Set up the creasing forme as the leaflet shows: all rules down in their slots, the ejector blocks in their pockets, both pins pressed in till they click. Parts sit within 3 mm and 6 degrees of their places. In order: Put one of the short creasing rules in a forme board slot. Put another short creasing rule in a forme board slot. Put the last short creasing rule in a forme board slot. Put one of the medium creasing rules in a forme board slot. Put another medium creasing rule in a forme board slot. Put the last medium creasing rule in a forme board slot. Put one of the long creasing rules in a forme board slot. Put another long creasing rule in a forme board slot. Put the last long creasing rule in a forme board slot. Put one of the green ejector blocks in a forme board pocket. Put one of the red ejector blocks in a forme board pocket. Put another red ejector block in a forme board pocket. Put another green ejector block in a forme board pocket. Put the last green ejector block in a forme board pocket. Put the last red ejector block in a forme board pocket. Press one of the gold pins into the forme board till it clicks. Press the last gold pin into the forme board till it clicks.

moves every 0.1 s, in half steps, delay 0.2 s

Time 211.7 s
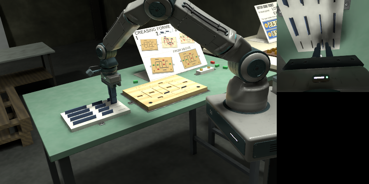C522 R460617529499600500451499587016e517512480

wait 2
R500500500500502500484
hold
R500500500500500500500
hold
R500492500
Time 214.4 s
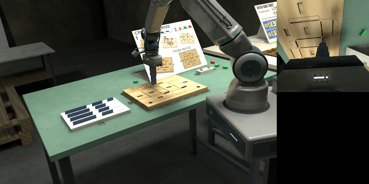C522 R508611565499600500451499587001e534499501

hold
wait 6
R501506501
R501512501
R501516501
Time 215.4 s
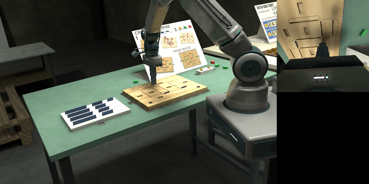C522 R508612565499600500451499587001e534499501

R500516500
R501520499
R500524500
R500518500
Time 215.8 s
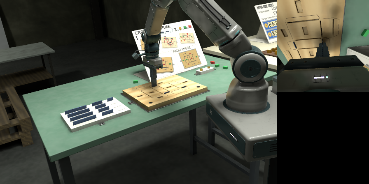C522 R508615566499600500451499587001e532500503

R500510500500500500515
hold
hold
hold
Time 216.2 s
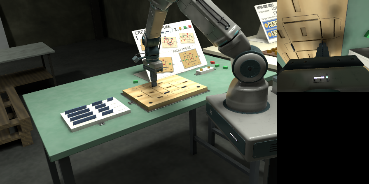C522 R508618566499600500451499587016e531501504

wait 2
R497484497
R491468495
R467460483
R441460470
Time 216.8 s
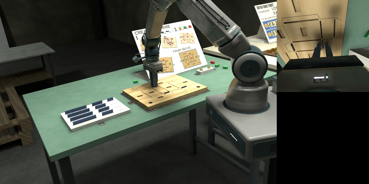C522 R508616565499600500451499587016e532500502

R421468459e483506457
R413480452
R409488451
R409494451
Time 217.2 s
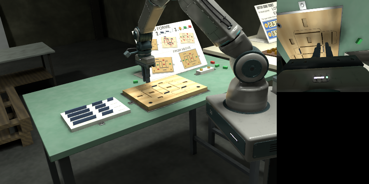C522 R495609558499600500451499587016e530501494

R409498451
R408502449e462532473
R408510449e459538473
R413516452e461542480
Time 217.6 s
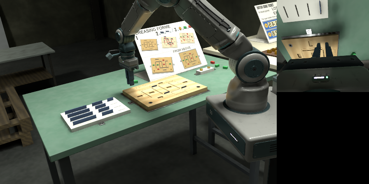C522 R475607548499600500451499587016e523506488

R426524462e466540487
R444532469e469538493
R468536484e477528498
R488534495e486518500
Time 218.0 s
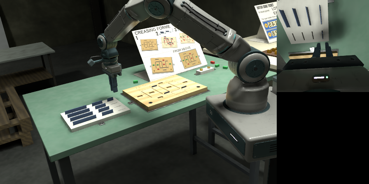C522 R458611539499600500451500587016e515515485

R500520500
hold
R500502500
hold
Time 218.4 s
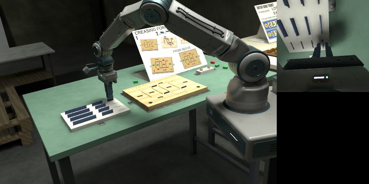C522 R455617537499600500451499587016e513517485

hold
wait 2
R500498500500500500484
hold
hold
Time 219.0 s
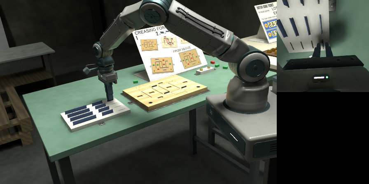C522 R455617537499600500451499587016e513517485

hold
R500492500
R501476501
R509464505
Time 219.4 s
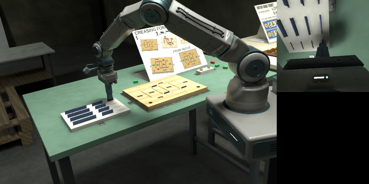C522 R455617537499600500451499587001e513517485

R522460512
R543462524
R569470537
R585478547e537460516
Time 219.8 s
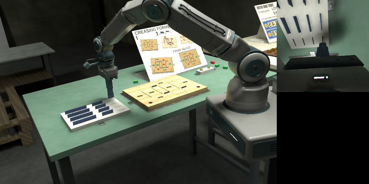C522 R458610539499600500451499587001e518511485

R592484551e537464519
R592490551e536468523
R594492552e536470526
R594494552e535472527
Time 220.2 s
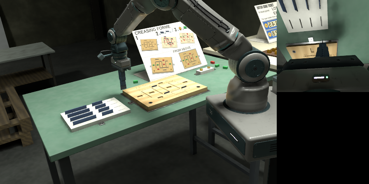C522 R476605549499600500451499587001e526503490

R594496552e534476529
R594500552
R594502552
R592504551
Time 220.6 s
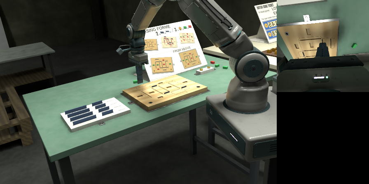C522 R497605560499600500451499587001e533498496

R592508551
R591512549
R587516548e514500538
R571520539e507506534
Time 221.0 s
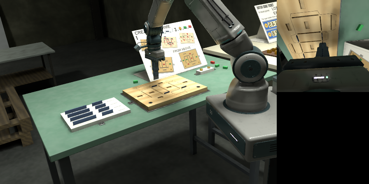C522 R517606571499600500451499587001e540495504

R545524525
R524520512
R510510504
R501504501
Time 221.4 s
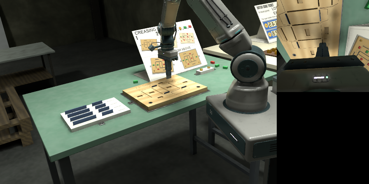C522 R530611577499600500451500587001e541497510

hold
hold
hold
hold
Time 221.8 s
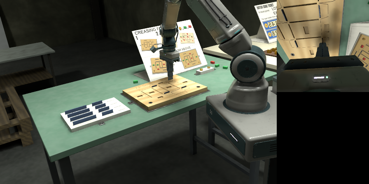C522 R530611578499600500451499587001e541497511

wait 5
R501506499
R501512499
R501516499
R500516500
R500520500
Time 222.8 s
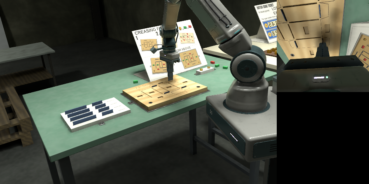C522 R530613578499600500451499587001e540498512

R500522500
R500518500
R500510500500500500515
hold
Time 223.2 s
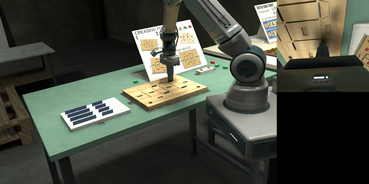C522 R530617578499600500451499587001e539499514

hold
hold
hold
hold
hold
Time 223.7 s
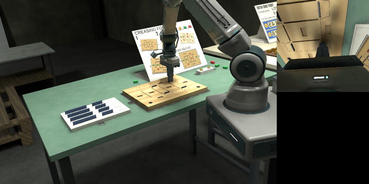C522 R530618578499600500451499587001e538500514

hold
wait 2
R497486497
R491472492
R472464471
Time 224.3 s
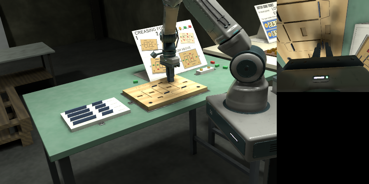C522 R530618578499600500451500587016e539499513

R453468451
R437476436e494486439
R430482429e489490438
R427486426e489492441
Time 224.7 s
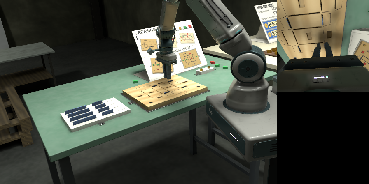C522 R523611570499600500451499587016e539495504

R427488426
R427492426
R425494425
R427496423
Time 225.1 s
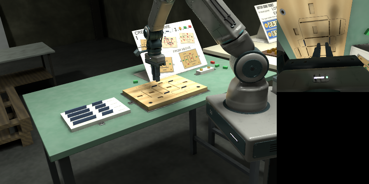C522 R507608555499600500451499587016e537494492

R427498423
R427500426e480514454
R427502426
R425502425
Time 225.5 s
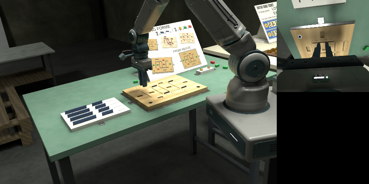C522 R491607539499600500451499587016e534496482

R427504426
R428506425
R428508425
R427510426e470532459
